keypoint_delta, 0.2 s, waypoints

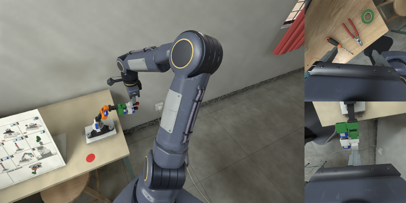R -96 530 487, 0 100 -1, -34 1 94, 0. L -444 480 -347, 0 100 0, 41 0 91, 110. Base. Camera 714, 0 74 67, 100 0 0

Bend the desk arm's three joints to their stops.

R500520500499501500499501500 L500500500 B500500500
